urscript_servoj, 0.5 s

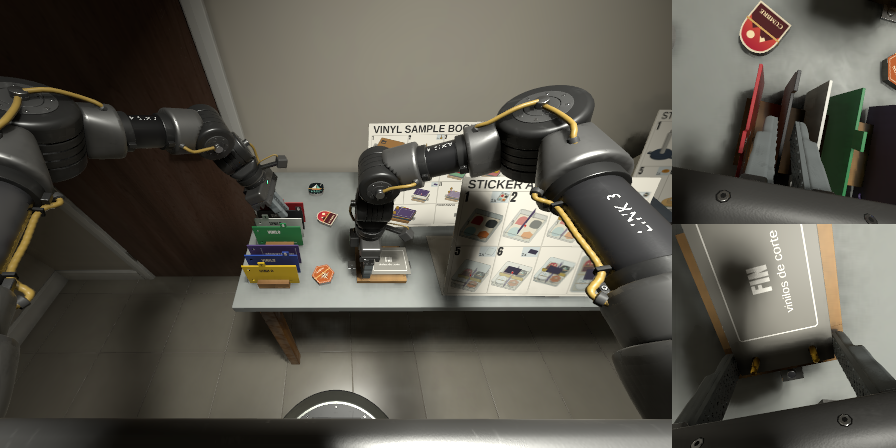R joints 94 7 -117 95 -63 2 -93, 495 -77 33, 0 0 -100, -100 0 0, 84. L joints 98 24 -122 78 -41 26 63, 618 150 89, 0 -42 -91, -100 0 0, 14. Torso joints 775. Base. Head 0 50. Camera 127 0 616, 64 0 -77, 0 -100 0
servoj([1.6441, 0.1280, -2.0500, 1.6606, -1.0982, 0.0365, -1.6233]) # right
rq_move(59) # right
servoj([1.7092, 0.4224, -2.1279, 1.3597, -0.7114, 0.4562, 1.0911]) # left
rq_move(223) # left
set_torso([0.775])
set_base([0.000, 0.000, 0.0000])
set_head([0.0017, 0.8723])

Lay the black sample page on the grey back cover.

servoj([1.6332, 0.1256, -2.0551, 1.6531, -1.0927, 0.0289, -1.6277]) # right
rq_move(25) # right
servoj([1.7063, 0.4213, -2.1283, 1.3574, -0.7104, 0.4555, 1.0899]) # left
rq_move(255) # left
set_base([0.000, 0.000, 0.0004])
